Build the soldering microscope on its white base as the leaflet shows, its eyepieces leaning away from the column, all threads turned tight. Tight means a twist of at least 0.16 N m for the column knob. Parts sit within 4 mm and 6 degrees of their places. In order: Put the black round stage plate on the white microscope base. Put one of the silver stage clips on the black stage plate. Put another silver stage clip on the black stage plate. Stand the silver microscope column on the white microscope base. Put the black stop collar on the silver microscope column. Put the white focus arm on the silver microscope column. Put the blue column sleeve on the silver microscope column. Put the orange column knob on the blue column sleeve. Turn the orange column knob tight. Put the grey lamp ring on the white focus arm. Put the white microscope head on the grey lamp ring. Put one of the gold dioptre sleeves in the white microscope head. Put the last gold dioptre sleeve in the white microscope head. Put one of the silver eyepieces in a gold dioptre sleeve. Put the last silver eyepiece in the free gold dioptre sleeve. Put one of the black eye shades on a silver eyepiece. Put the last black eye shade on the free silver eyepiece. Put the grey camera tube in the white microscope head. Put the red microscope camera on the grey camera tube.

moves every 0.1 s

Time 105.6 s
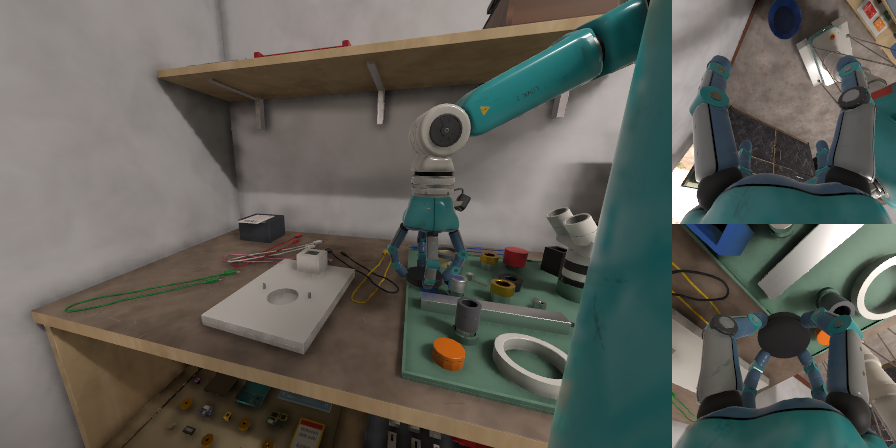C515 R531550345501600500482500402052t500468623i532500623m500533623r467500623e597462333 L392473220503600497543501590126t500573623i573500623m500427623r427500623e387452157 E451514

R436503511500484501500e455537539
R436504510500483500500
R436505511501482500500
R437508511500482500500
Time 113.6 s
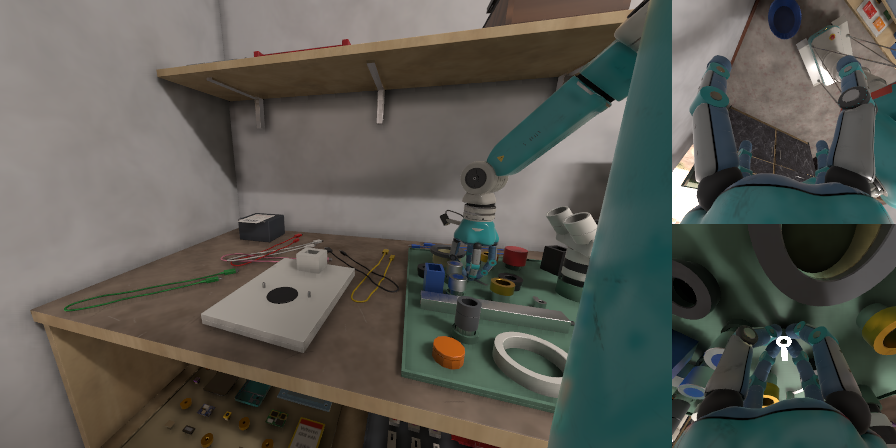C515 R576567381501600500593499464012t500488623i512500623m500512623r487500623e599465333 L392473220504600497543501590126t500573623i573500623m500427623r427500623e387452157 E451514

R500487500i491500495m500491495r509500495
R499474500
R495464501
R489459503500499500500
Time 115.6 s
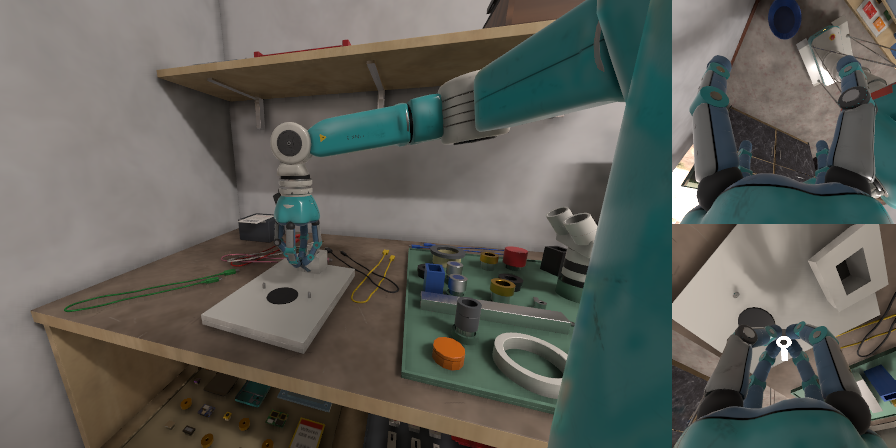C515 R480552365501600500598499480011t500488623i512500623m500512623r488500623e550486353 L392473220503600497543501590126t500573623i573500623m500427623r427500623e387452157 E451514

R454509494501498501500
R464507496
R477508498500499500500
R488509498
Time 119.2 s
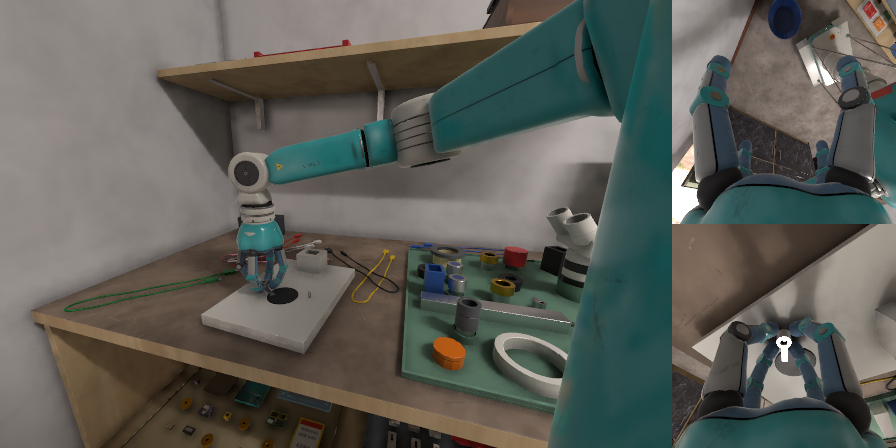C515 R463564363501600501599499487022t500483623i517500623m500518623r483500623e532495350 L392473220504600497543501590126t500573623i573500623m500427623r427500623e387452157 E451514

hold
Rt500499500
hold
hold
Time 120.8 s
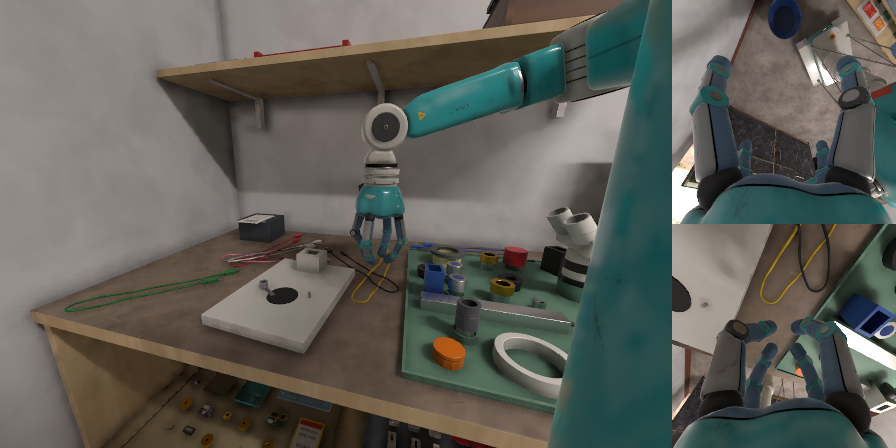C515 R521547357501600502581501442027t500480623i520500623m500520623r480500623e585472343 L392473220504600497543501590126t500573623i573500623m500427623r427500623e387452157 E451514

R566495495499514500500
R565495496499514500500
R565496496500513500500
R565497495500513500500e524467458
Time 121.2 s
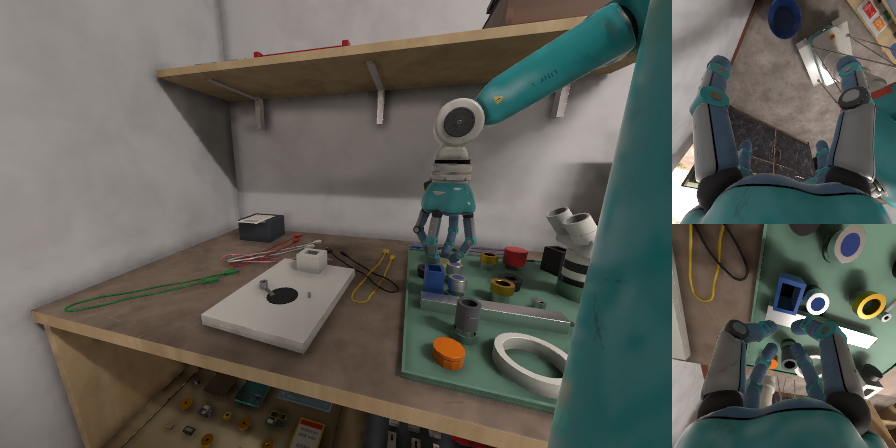C515 R549545355500600501568501426027t500480623i520500623m500520623r480500623e601455326 L392473220504600497543501590126t500573623i573500623m500427623r427500623e387452157 E451514

R565498495500514500500
R564499495500515500500
R563502494500516499500
R559503494500516500500
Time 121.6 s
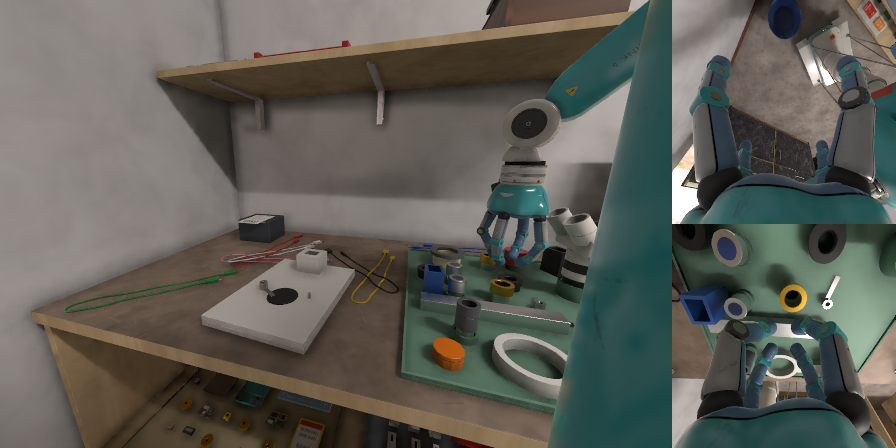C515 R577546352501600501549501413027t500480623i520500623m500520623r480500623e607444310 L392473220504600497543501590126t500573623i573500623m500427623r427500623e387452157 E451514

R549504494500514500500
R538506495500512500500e504498488
R523509497499507500500
R512510498500503499500
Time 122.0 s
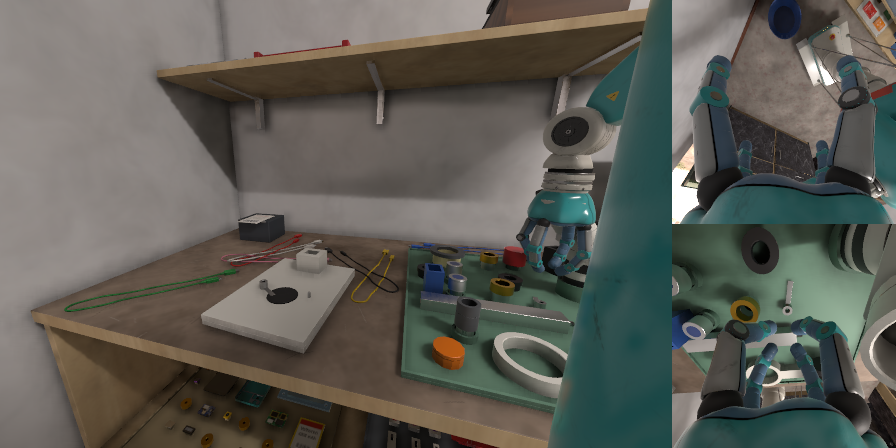C515 R590549351500600501536500407027t500480623i520500623m500520623r480500623e609442304 L392473220504600497543501590126t500573623i573500623m500427623r427500623e387452157 E451514

R505507499500501499500
hold
hold
hold
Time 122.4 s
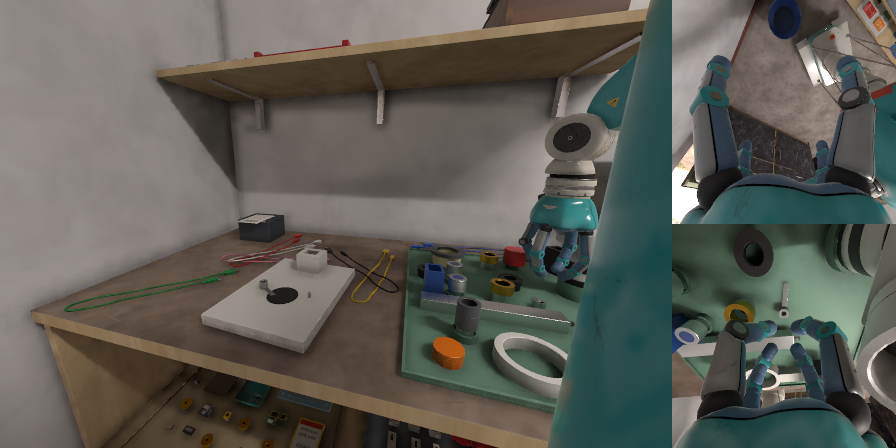C515 R592551350501600501535500406027t500480623i520500623m500520623r480500623e609443306 L392473220504600497543501590126t500573623i573500623m500427623r427500623e387452157 E451514

hold
hold
R500500501
hold
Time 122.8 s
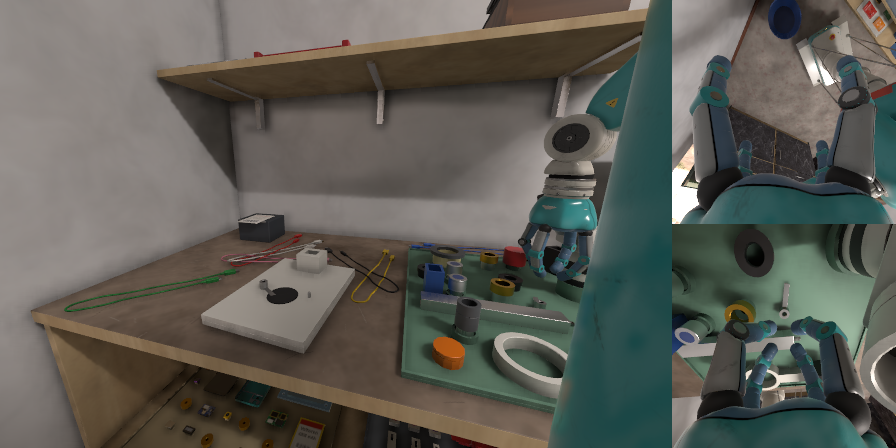C515 R592551351501600500535500406027t500480623i520500623m500520623r480500623e609443306 L392473220504600497543501590126t500573623i573500623m500427623r427500623e387452157 E451514

R500499500
hold
hold
R501507500500502501500
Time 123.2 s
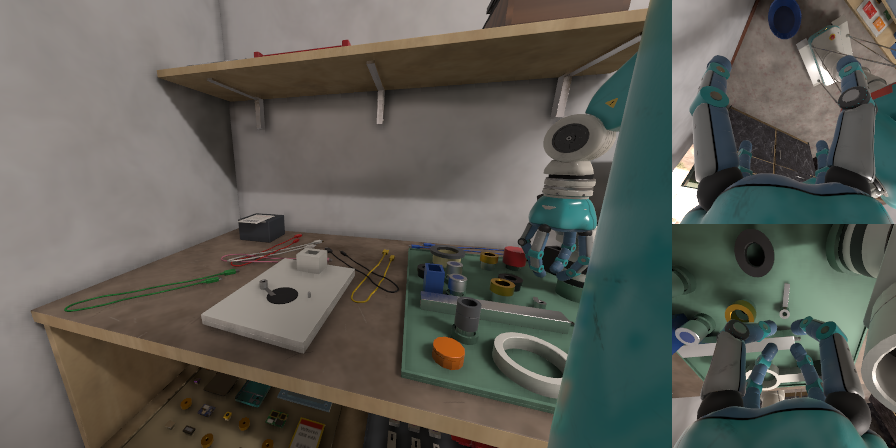C515 R592551351501600501535500406027t500480623i520500623m500520623r480500623e609443306 L392473220504600497543501590126t500573623i573500623m500427623r427500623e387452157 E451514

R502515500500503501500
R501520500
R500520500
R501520500
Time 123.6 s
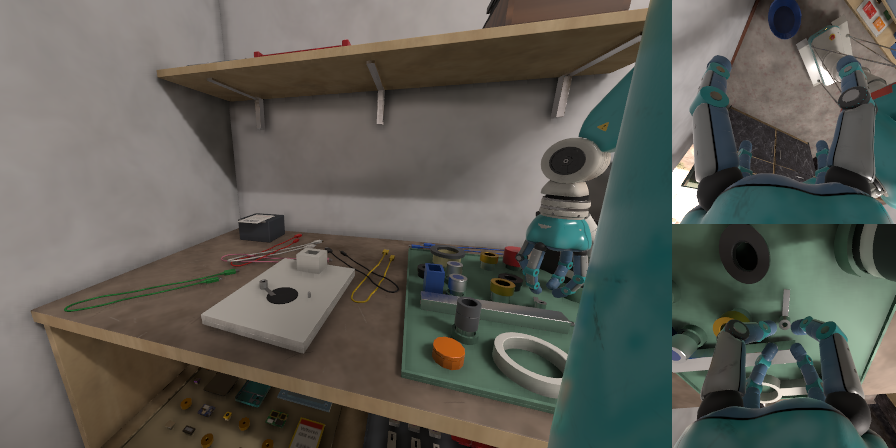C515 R592560351500600500533500406027t500480623i520500623m500520623r480500623e608446312 L392473220504600497543501590126t500573623i573500623m500427623r427500623e387452157 E451514

R501520499
R500517499
R501513500t500503500i496500500m500496500r504500500
R501507500t500504500i495500500m500495500r505500500
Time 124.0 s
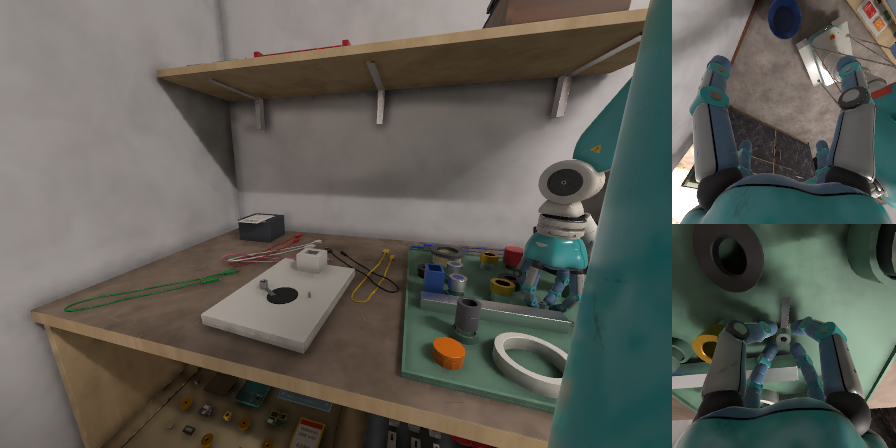C515 R592567351500600500533500406024t500481623i518500623m500518623r482500623e606450317 L392473220504600497543501590126t500573623i573500623m500427623r427500623e387452157 E451514

R500502500t500504500i495500500r505500500
Rt500504501i494500500m500495500r506500500
Rt500504500i494500500m500495500r506500500
Rt500505500i494500500m500495500r506500500
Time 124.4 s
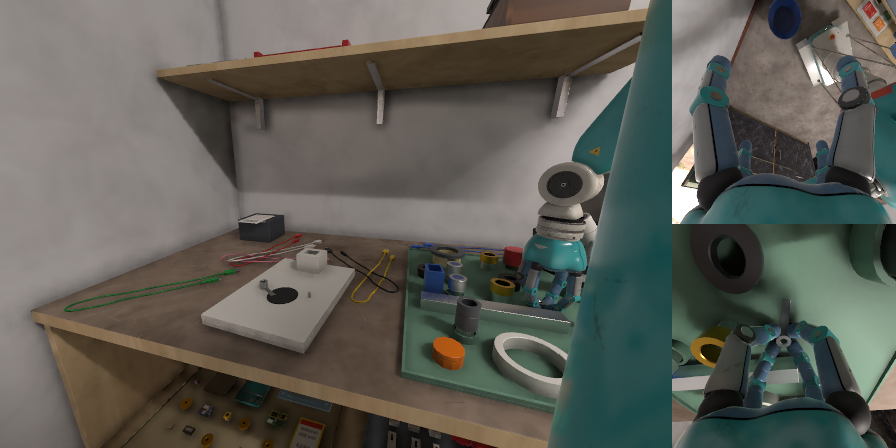C515 R592568351500600501533500406015t500486623i513500624m500514623r487500624e606451318 L392473220504600497543501590126t500573623i573500623m500427623r427500623e387452157 E451514

Ri499500499m500495500r501500499
Rt500503499i494500497m500496498r506500497
Rt500506497i489500494m500491495r511500494
Rt500506496
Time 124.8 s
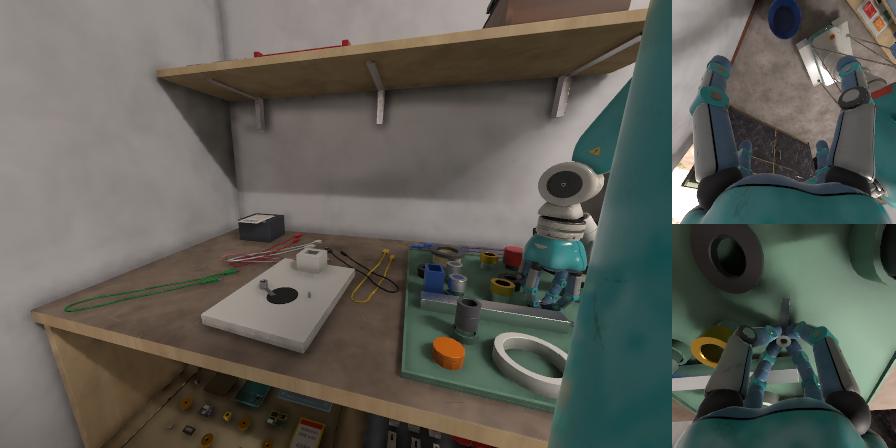C515 R592568351500600501533500406012t500487624i512500624m500512623r488500624e606451318 L392473220504600497543501590126t500573623i573500623m500427623r427500623e387452157 E451514

R500497500
R500489500
R498480500500499500500
R492476500500495500500
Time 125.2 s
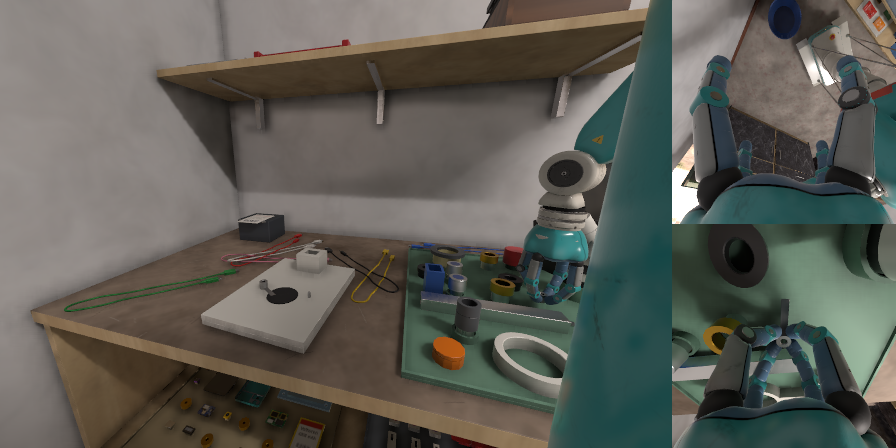C515 R591562351500600500534500406011t500487623i512500624m500512623r488500624e607448315 L392473220504600497543501590126t500573623i573500623m500427623r427500623e387452157 E451514

R485474501500489500500
R474470503500481500500e505493487
R465466504500475500500e505496489
R460466504500473500500
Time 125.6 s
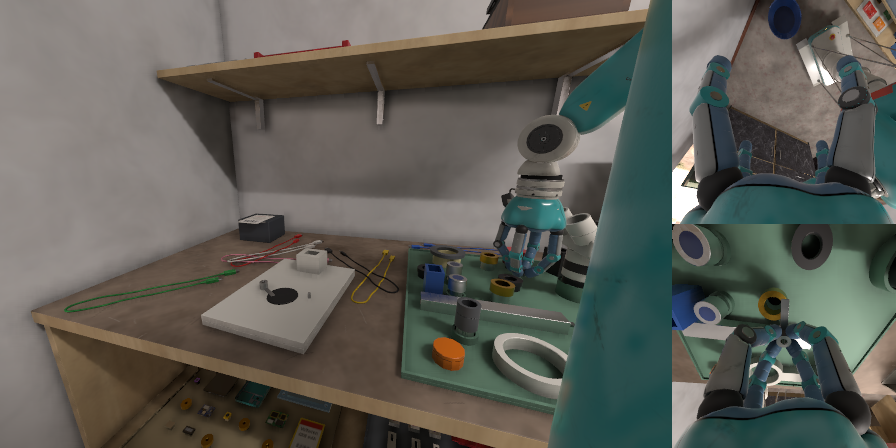C515 R579549352500600501561500421011t500487623i512500624m500512623r488500624e608445310 L392473220503600497543501590126t500573623i573500623m500427623r427500623e387452157 E451514

R458470504500472500500
R455475504500471500500
R454479504500471500500
R453484504500472500500
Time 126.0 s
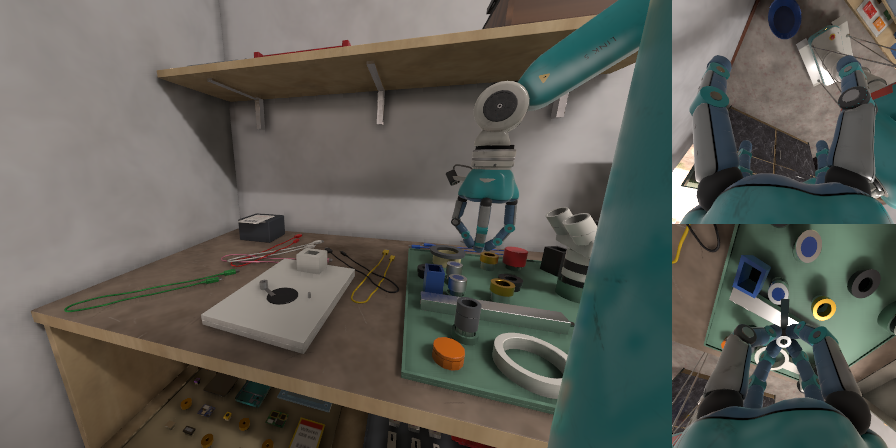C515 R562540354501600501586500449011t500487623i512500624m500512623r488500624e607447313 L392473220503600497543501590126t500573623i573500623m500427623r427500623e387452157 E451514

R453489504500472500500
R453494505500473500500
R454498505500474500500
R453500504500473501500
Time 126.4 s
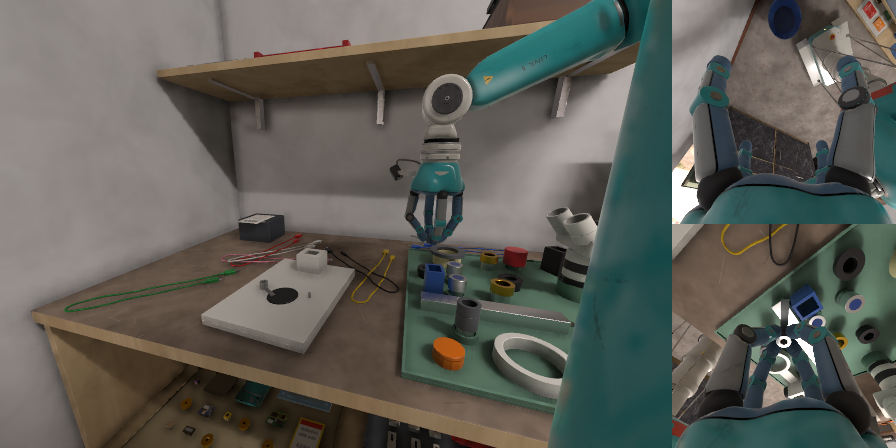C515 R538538356501600501600499492011t500487623i512500624m500512623r488500624e601456327 L392473220503600497543501590126t500573623i573500623m500427623r427500623e387452157 E451514

R451501503500472501500
R451504502500472500500
R452507501501472500500
R453512500501472500500e462527527
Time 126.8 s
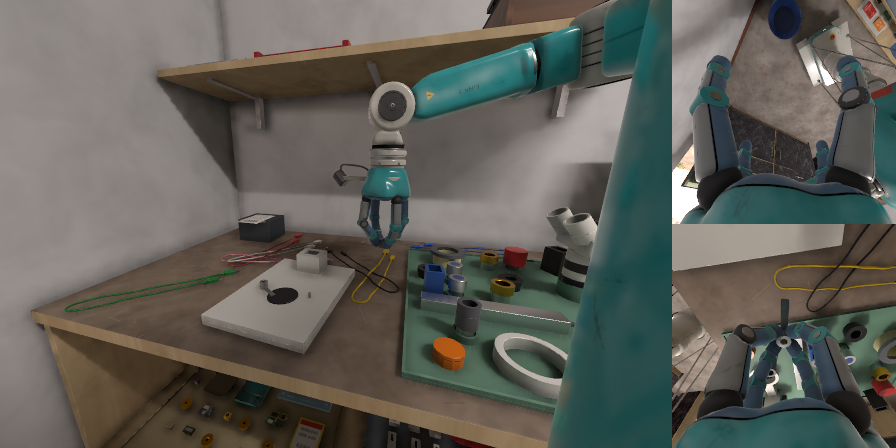C515 R517541357500600501594499534011t500487623i512500624m500512623r488500624e588468341 L392473220503600497543501590126t500573623i573500623m500427623r427500623e387452157 E451514

R453515499500471500500e458525524
R454518497500472500500
R456520495500473501500
R462521495500476501500
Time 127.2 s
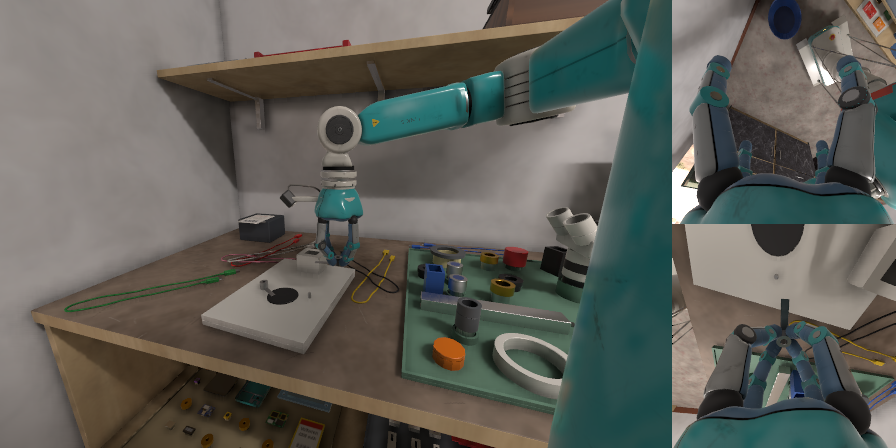C515 R500548356501600500575499566011t500487623i512500624m500512623r488500624e570480350 L392473220504600497543501590126t500573623i573500623m500427623r427500623e387452157 E451514

R468520495501479501500
R475517495501483500500
R481514496500487500500
R489512497500493501500
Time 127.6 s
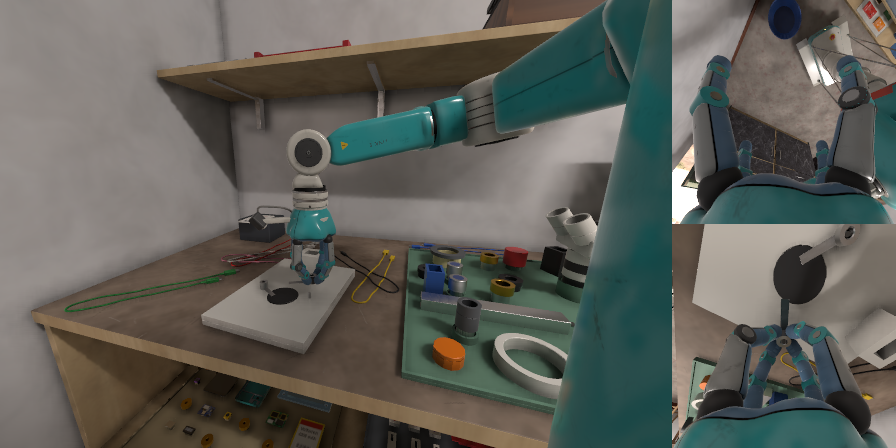C515 R487557355500600500554499584011t500487623i512500624m500512623r488500624e558487352 L392473220504600497543501590126t500573623i573500623m500427623r427500623e387452157 E451514

R495511498501497501500
R499507499
hold
R501499500500500500500
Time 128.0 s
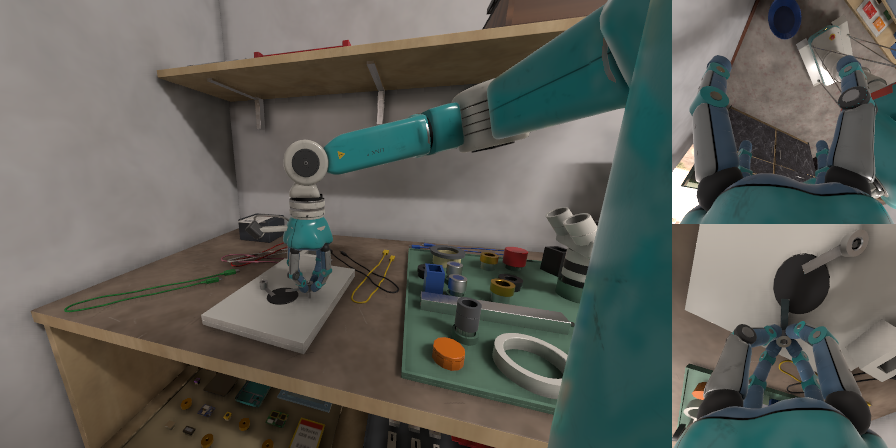C515 R486560354500600501553499585011t500487623i512500624m500512623r488500624e557489352 L392473220504600497543501590126t500573623i573500623m500427623r427500623e387452157 E451514

hold
Rt500505498m500491495r509500495
R501499500501502499500
R501500500502503499500
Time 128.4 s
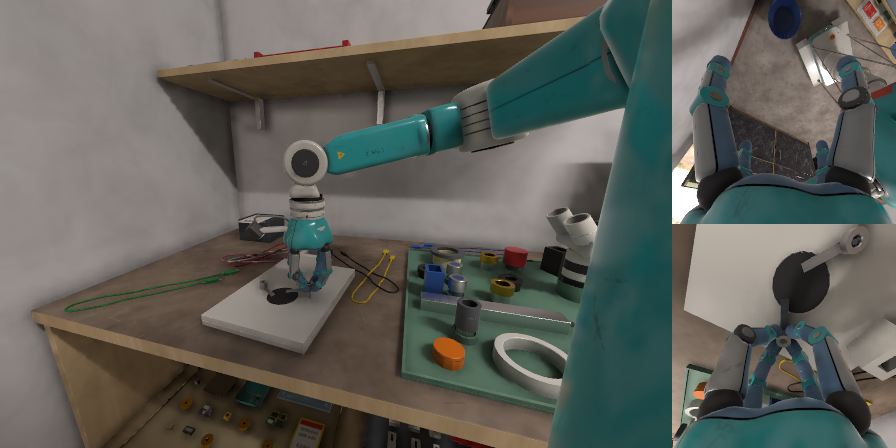C515 R486560355501600502554498584011t500487623i512500624m500512623r488500623e556489352 L392473220504600497543501590126t500573623i573500623m500427623r427500623e387452157 E451514

R500502500
R500503499
R501503499
R501503500
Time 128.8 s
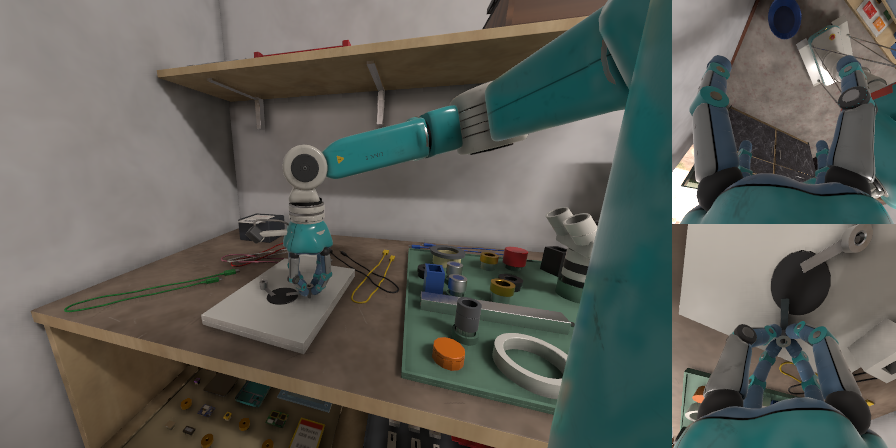C515 R486562355501600503555497584011t500487623i512500624m500512623r488500623e556490352 L392473220504600497543501590126t500573623i573500623m500427623r427500623e387452157 E451514

R500504500
R500504500
R501503499
R501502499
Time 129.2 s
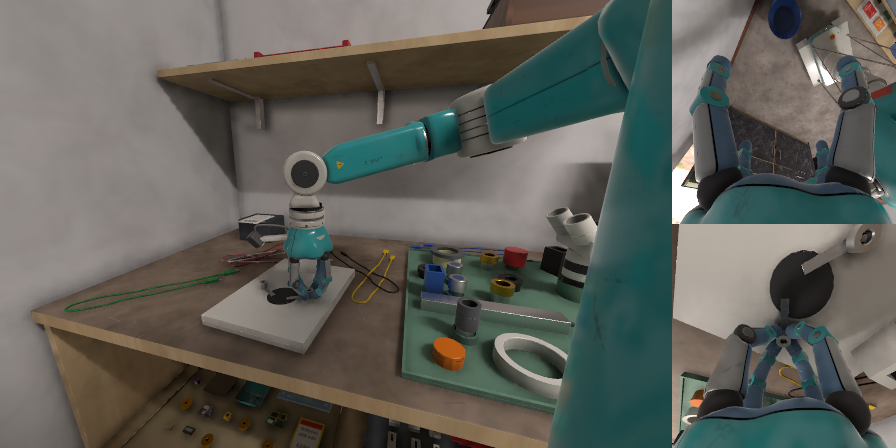C515 R486564355501600503555497584011t500487623i512500624m500512623r488500623e556491352 L392473220504600497543501590126t500573623i573500623m500427623r427500623e387452157 E451514

R501501500i490499495r509499496
hold
hold
Rt500503499i495499498m500496498r505499498
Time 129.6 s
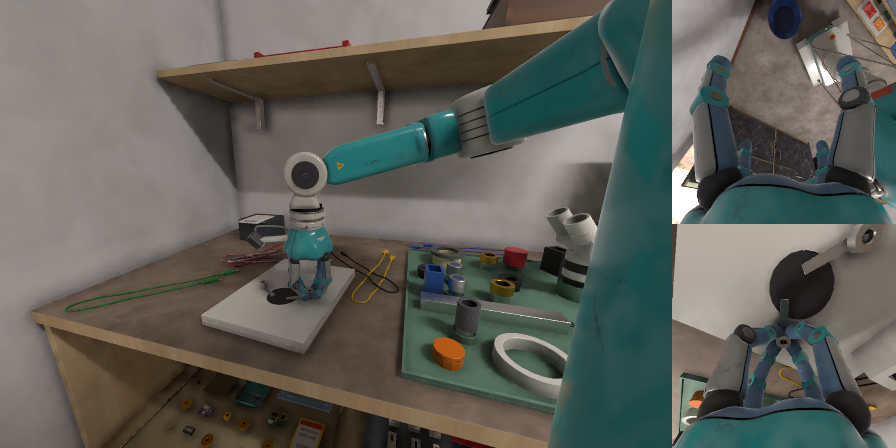C515 R486564355501600503555497584011t500487623i512500623m500512623r488500623e556491352 L392473220504600497543501590126t500573623i573500623m500427623r427500623e387452157 E451514

Rt500501500i500500501m500500501r501500500
Rt500498500i502500500m500501500r499500500
Rt500497500i503500500m500503500r497500500
Rt500496499i504500499m500504499r496500499
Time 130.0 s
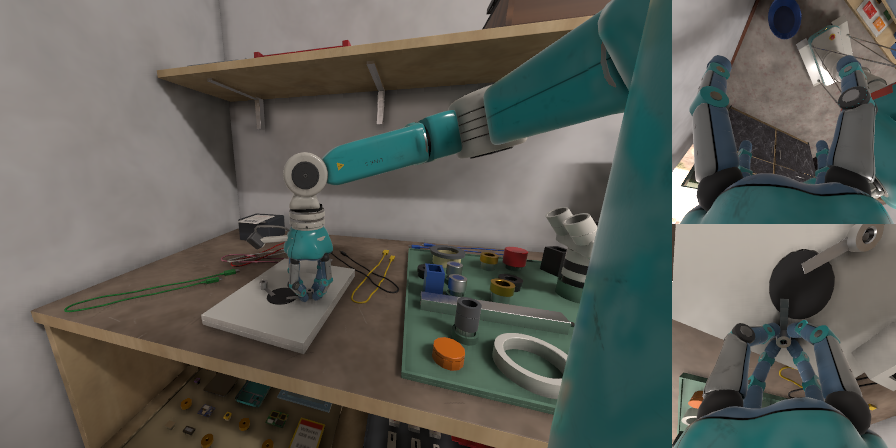C515 R486564355501600503555497584015t500485623i514500624m500513623r486500624e556491352 L392473220504600497543501590126t500573623i573500623m500427623r427500623e387452157 E451514

R500499499t500496500r496500500
Ri503500500m500503500r497500500
Rt500499500i503500500r498500500
R501493499t500492500i509500500m500509500r491500500
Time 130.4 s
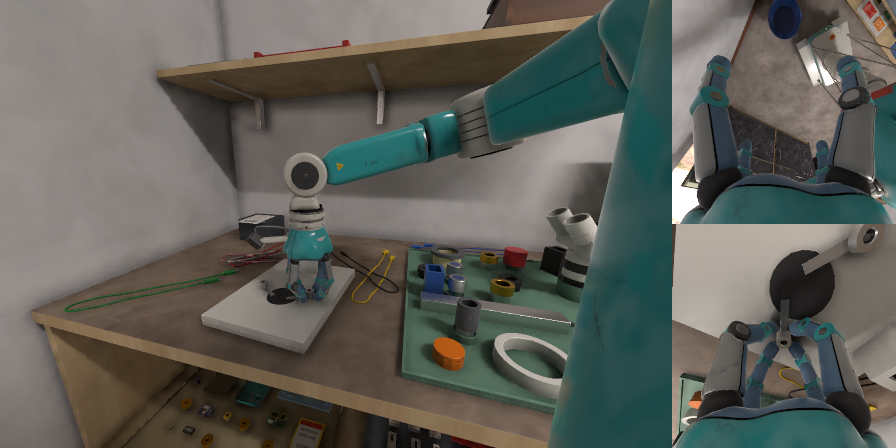C515 R486564355501600503555497584022t500482623i518500623m500517623r483500623e556491352 L392473220504600497543501590126t500573623i573500623m500427623r427500623e387452157 E451514

R502483499t500481500i516500500m500517500r484500500
R506473499500504500500i518500500m500518500r482500500
R513468497500511500500i513500500
R521463496500518500500m500507500
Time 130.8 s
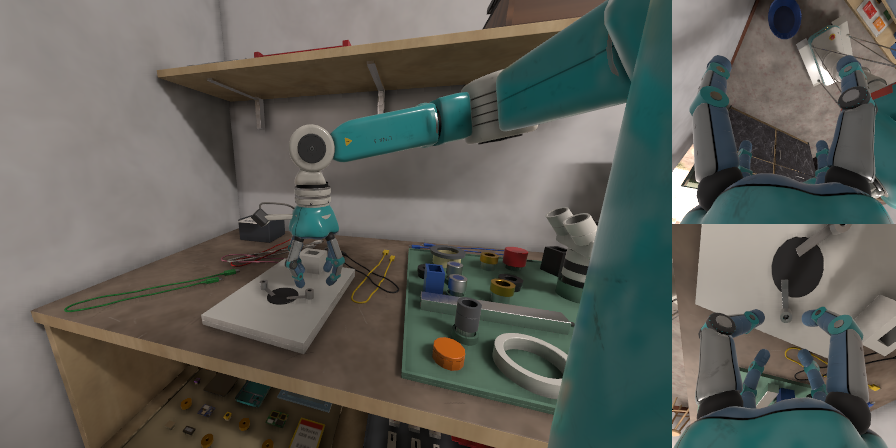C515 R490553354501600503564497577058t500463623i535500624m500535623r465500623e559486352 L392473220504600497543501590126t500573623i573500623m500427623r427500623e387452157 E451514

R529458494500524500500
R535458494500527500500
R538462495499528501500
R539468496499529501500
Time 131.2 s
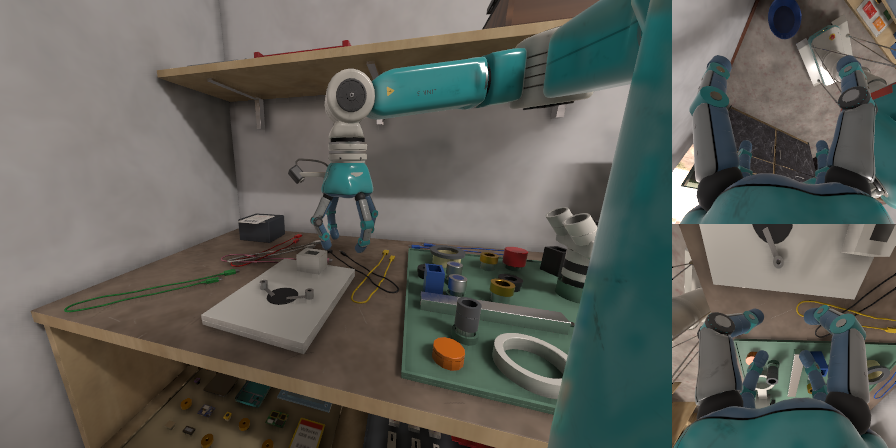C515 R505536352501600502589499546060t500463623i537500624m500536623r463500623e574475348 L392473220504600497543501590126t500573623i573500623m500427623r427500623e387452157 E451514

R541475496500529500500
R542482497500528500500
R543488498499528500500
R545494499499528500500
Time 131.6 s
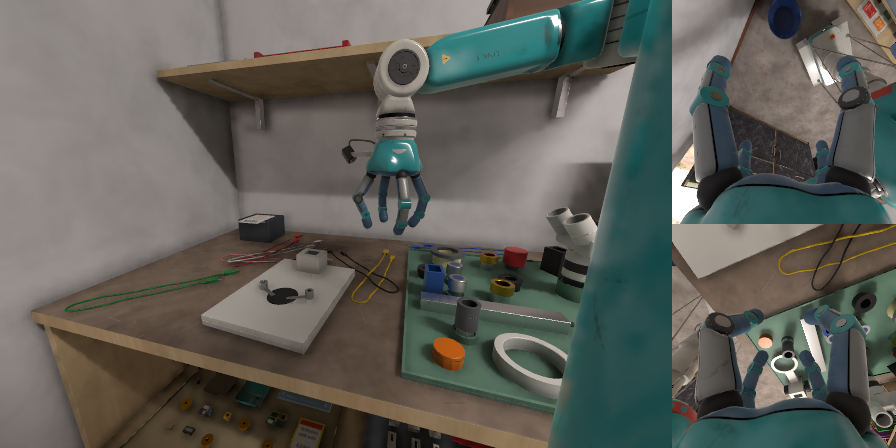C515 R523529351501600502600499504060t500463623i537500624m500536623r463500623e591464338 L392473220504600497543501590126t500573623i573500623m500427623r427500623e387452157 E451514

R546500500500528500500
R546506500500528501500
R545511498500528501500e524481466
R544516496499528500500
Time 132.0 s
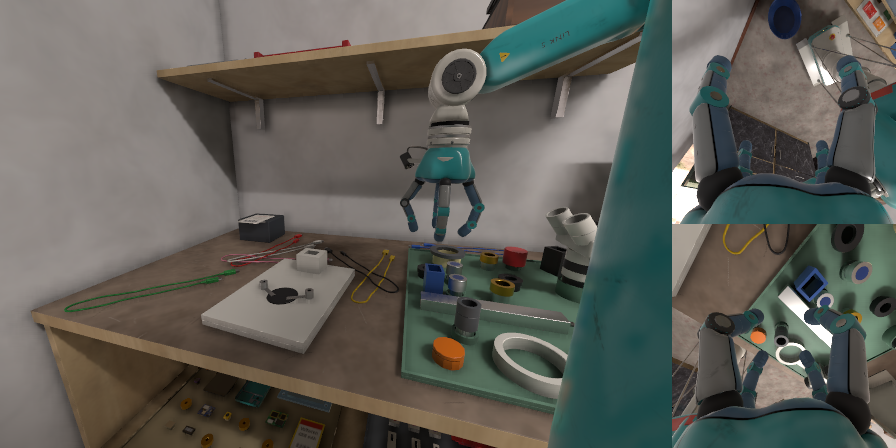C515 R543533350500600502593500462060t500463623i537500624m500536623r463500623e603453323 L392473220504600497543501590126t500573623i573500623m500427623r427500623e387452157 E451514

R542520495499528500500
R541525494500528500500
R540529492500528500500
R536530491500526500500
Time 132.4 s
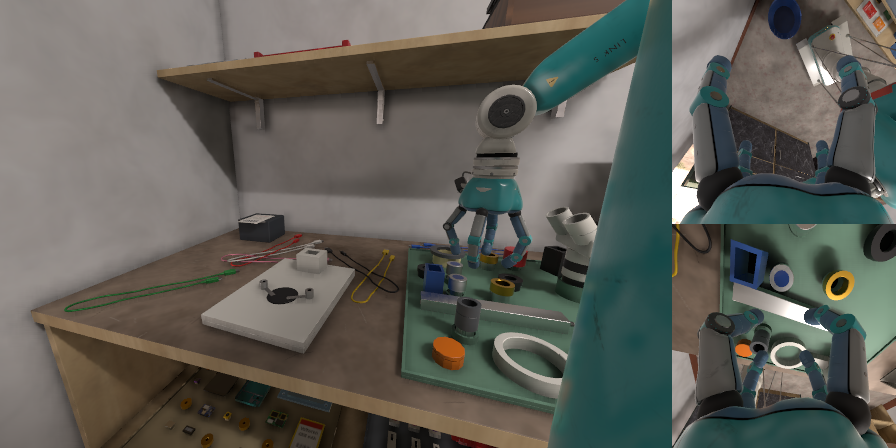C515 R561545347501600501569500428060t500463623i537500624m500536623r463500623e607448314 L392473220504600497543501590126t500573623i573500623m500427623r427500623e387452157 E451514

R531530491500523500500
R525527492500519500500
R519523493500515500500
R512519495500510500500
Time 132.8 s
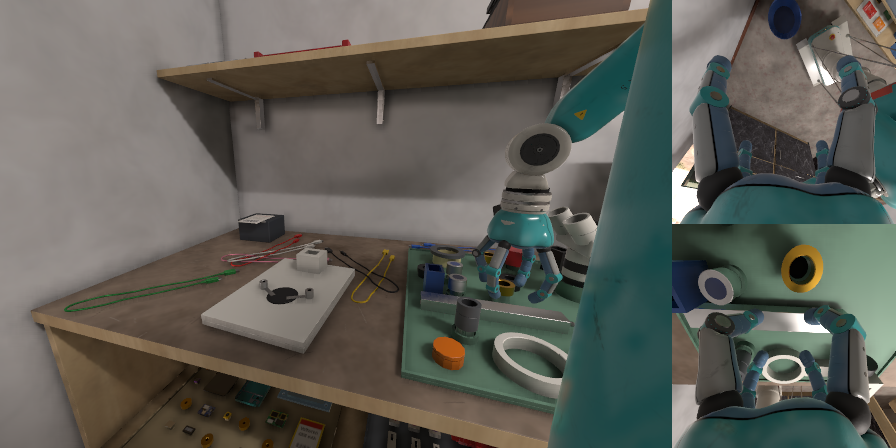C515 R571557344501600501548500412060t500463623i537500624m500536623r463500623e607447314 L392473220504600497543501590126t500573623i573500623m500427623r427500623e387452157 E451514

R506516497500505500500
R503511499
hold
hold
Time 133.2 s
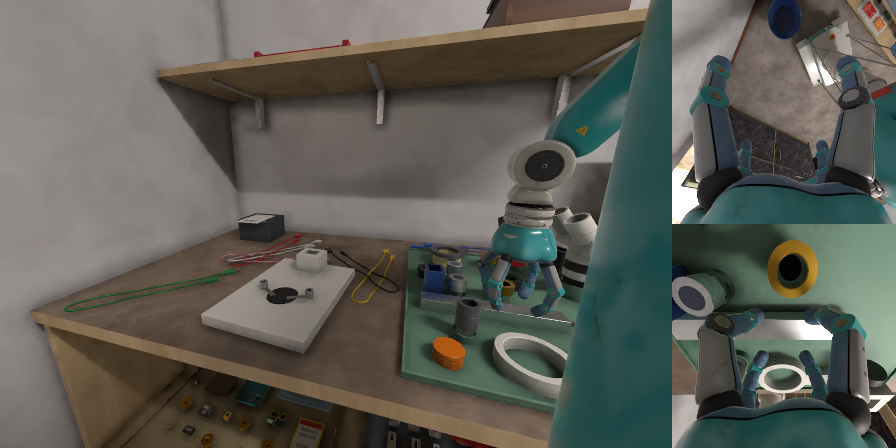C515 R572561343501600500545500411060t500463623i537500624m500536623r463500623e606449317 L392473220504600497543501590126t500573623i573500623m500427623r427500623e387452157 E451514

hold
hold
R500507500
R500514500
R500516500
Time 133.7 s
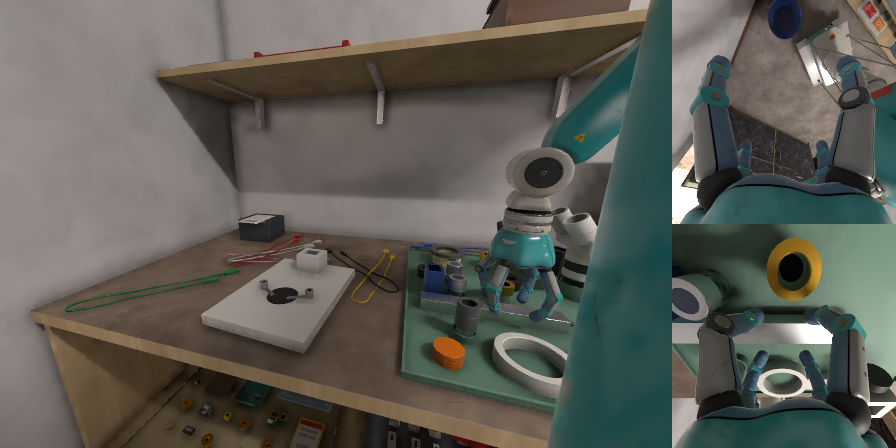C515 R572564343501600501545500411060t500463623i537500624m500536623r463500623e605451319 L392473220504600497543501590126t500573623i573500623m500427623r427500623e387452157 E451514

R500513500t500504500i495500500m500496500r504500500
Rt500505500i494500500m500495500r505500500
R501501500t500505500r505500500
Rt500505500i494500500m500495500r505500500
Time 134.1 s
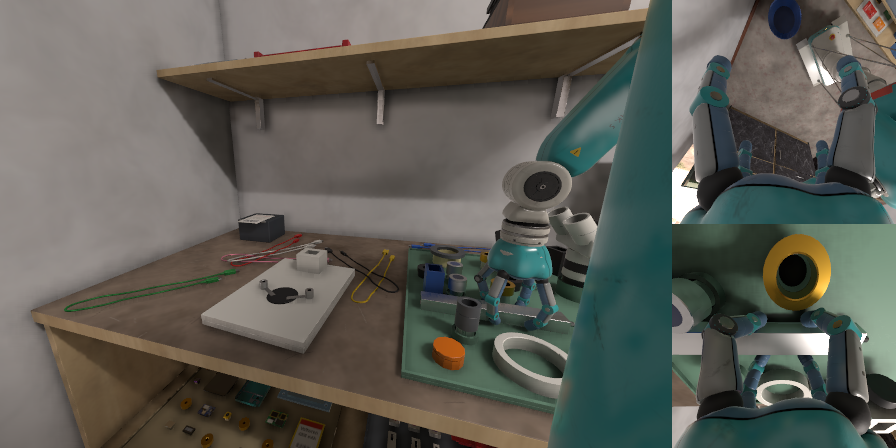C515 R572567344501600501545500411053t500467623i533500624m500533623r467500623e604453322 L392473220504600497543501590126t500573623i573500623m500427623r427500623e387452157 E451514

Rt500505500i494500500m500495500r505500500
Rt500505500i494500500m500495500r505500500
Rt500503500i499500499m500498500r505500500
Rt500505498i491500497m500492498r508500498
Rt500516493i476500489m500477490r523500490
Rt500525487i464500479m500465480r534500480
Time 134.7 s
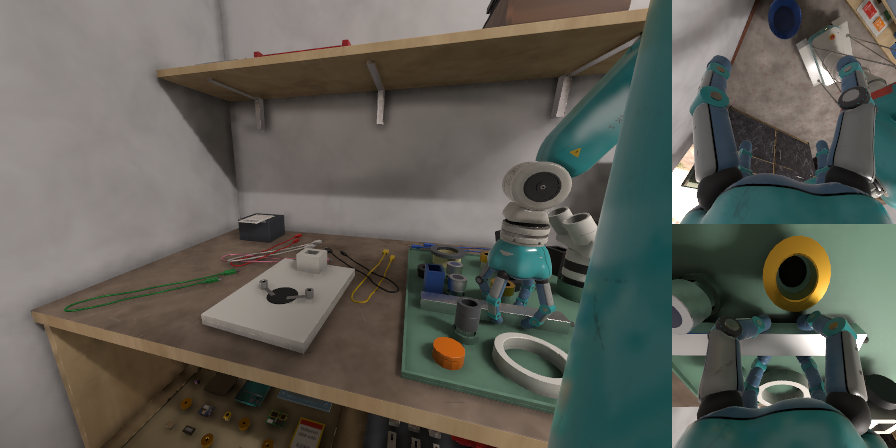C515 R572568344501600501545500411042t500473623i527500623m500527623r473500623e604453322 L392473220504600497543501590126t500573623i573500623m500427623r427500623e387452157 E451514

R500497499t500527486i462500476m500463477r537500477
R500486499
R499475500501500500500e507488483
R495473501502499500500
